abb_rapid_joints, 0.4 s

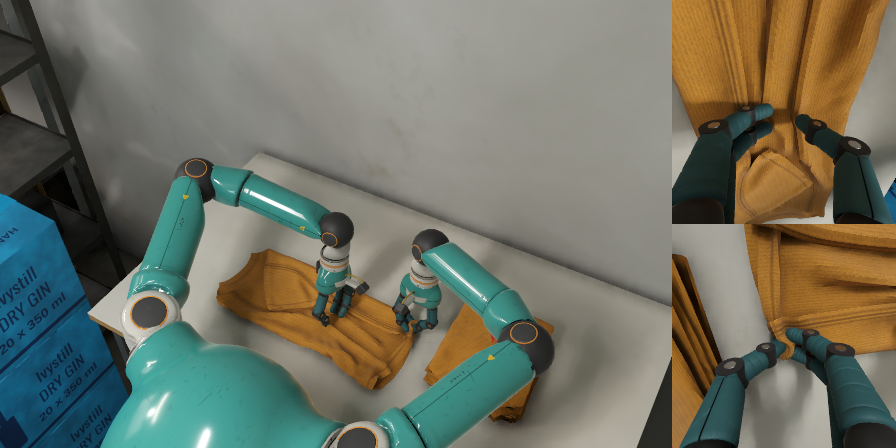R joints 119 51 -83 94 104 -81 -23, 513 -56 28, -9 9 -99, -1 100 9, 0, tips 0 -5 145, 12 10 147, -12 12 145. L joints 125 60 -91 112 -73 79 -105, 437 105 28, -14 0 -99, -99 0 14, 24, tips 0 21 145, 12 -20 147, -12 -20 147. Torso joints 352. Camera -362 -589 1327, 55 46 -70, 60 -80 -5
T_ROB_R: MoveAbsJ [119.5,51.1,-83.2,93.8,103.7,-80.7,-23.3], vmax, fine, tool0;
T_ROB_R: g_MoveTo 0.0;
T_ROB_R: Set_thumb [0.0,-5.5,144.7];
T_ROB_R: Set_index [11.5,9.6,147.2];
T_ROB_R: Set_middle [-11.5,12.4,145.3];
T_ROB_L: MoveAbsJ [124.6,60.3,-90.7,111.9,-73.1,79.0,-105.1], vmax, fine, tool0;
T_ROB_L: g_MoveTo 24.5;
T_ROB_L: Set_thumb [0.0,21.3,145.4];
T_ROB_L: Set_index [11.5,-20.1,146.6];
T_ROB_L: Set_middle [-11.5,-20.5,146.9];
Set_torso [351.5];

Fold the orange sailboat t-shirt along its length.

T_ROB_R: Set_thumb [0.0,21.9,126.9];
T_ROB_R: Set_index [11.5,-16.0,133.6];
T_ROB_R: Set_middle [-11.5,-8.0,135.6];
T_ROB_L: MoveAbsJ [125.1,60.8,-90.4,112.5,-73.0,79.0,-103.9], vmax, fine, tool0;
T_ROB_L: g_MoveTo 39.8;
T_ROB_L: Set_thumb [0.0,29.3,145.4];
T_ROB_L: Set_index [11.5,-28.1,146.7];
T_ROB_L: Set_middle [-11.5,-28.5,146.9];
